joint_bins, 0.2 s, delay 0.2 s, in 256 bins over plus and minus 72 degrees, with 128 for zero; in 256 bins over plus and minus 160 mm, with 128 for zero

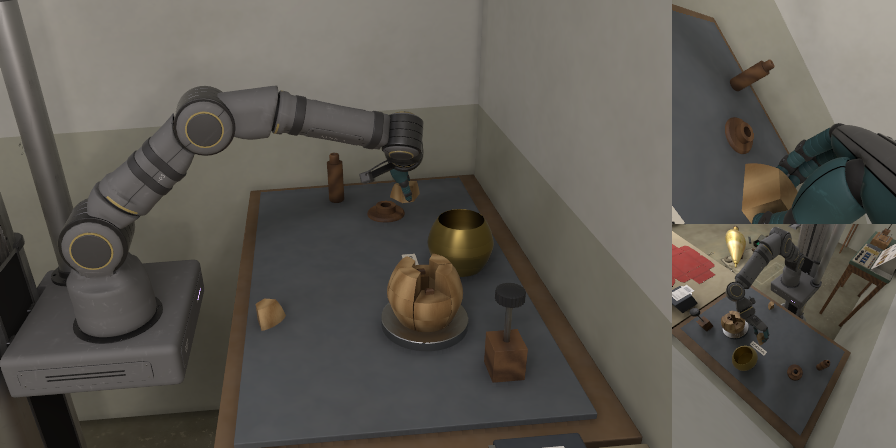R joints -4 41 2 66 52 66 -112, 587 190 176, 24 21 -95, -7 98 20, 28, tips 12 18 105, 17 59 106, 3 59 105. Torso joints 460. Base. Camera 416 -932 694, 3 89 -46, 100 -6 -5

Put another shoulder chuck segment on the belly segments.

128 128 128 128 128 128 128 43 128 128 128 128 128 128 128 128 128 128 128 88 128
